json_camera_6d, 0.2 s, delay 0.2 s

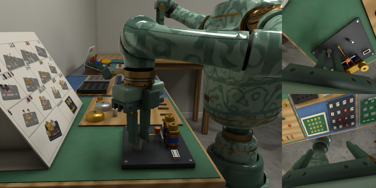R 92 -341 1093, -1 96 27, -6 -27 96, 110. L -5 94 499, -2 96 27, 72 -18 67, 23. Base. Camera 266, 1 -96 -27
{"right": {"position": [0.092, -0.341, 1.093], "rotation": [-0.998, 0.003, -0.058, -0.057, -0.269, 0.962], "gripper": 0.110}, "left": {"position": [-0.005, 0.094, 0.499], "rotation": [-0.689, -0.208, 0.694, 0.725, -0.177, 0.666], "gripper": 0.023}, "base": [0.000, 0.000, 0.000]}

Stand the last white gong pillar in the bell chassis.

{"right": {"position": [0.092, -0.341, 1.093], "rotation": [-0.998, 0.002, -0.058, -0.057, -0.269, 0.962], "gripper": 0.110}, "left": {"position": [-0.013, 0.055, 0.513], "rotation": [-0.688, -0.209, 0.695, 0.725, -0.176, 0.665], "gripper": 0.023}, "base": [0.000, 0.000, 0.000]}
